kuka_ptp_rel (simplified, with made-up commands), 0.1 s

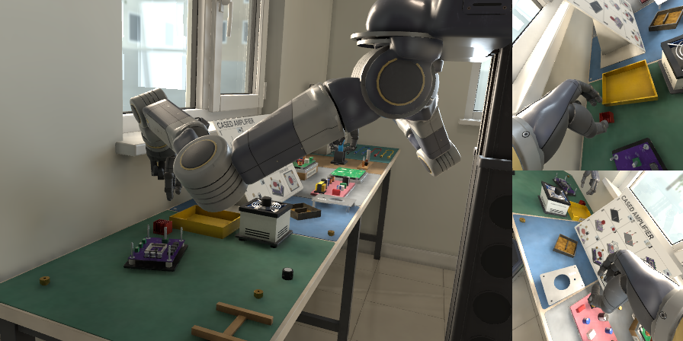R joints 107 53 -51 92 89 -106 -62, 292 -488 171, 6 4 -100, 78 62 7, 10, tips 18 29 107, 17 65 108, 6 44 74, -10 40 66, -21 39 59. L joints 21 62 -59 65 73 -73 -35, 577 39 111, -4 -1 -100, -39 92 1, 40, tips 15 -19 124, 23 -74 125, 6 -74 125, -10 -40 66, -21 -40 59. Torso joints 536. Base. Camera 6 882 386, 38 -90 -21, -92 -40 5

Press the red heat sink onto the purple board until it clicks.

R: GRIP(9.7)
L: PTP_REL {A1 -1.41, A2 0.55, A3 0.53, A4 -3.40, A5 1.59, A6 -0.44, A7 -5.09}
L: GRIP(41.1)
